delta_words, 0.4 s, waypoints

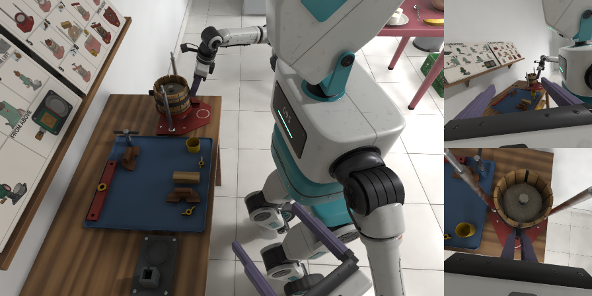R -140 784 940, -35 94 1, 5 0 100, 13. L 74 502 217, -55 7 83, 84 3 55, 128. Base. Camera 918, -2 78 63, 100 2 0

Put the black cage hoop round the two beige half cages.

R down 1 tipaway 0 open 20 L right 0 tipaway 0 B500500500
